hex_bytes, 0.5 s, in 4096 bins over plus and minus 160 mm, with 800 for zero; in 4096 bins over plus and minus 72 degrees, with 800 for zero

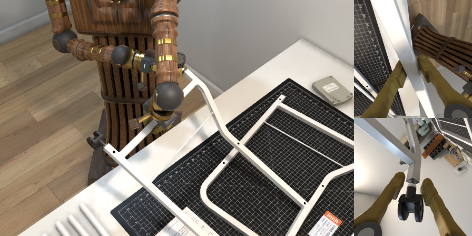R 21 882 952, 93 -3 -37, 33 49 81, 30. L -59 902 742, -23 92 32, -73 -38 57, 18. Camera 1878, 1 76 65, 100 -1 0

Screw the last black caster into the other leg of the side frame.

7C979580C5228002B3B36800800800800800800FEF
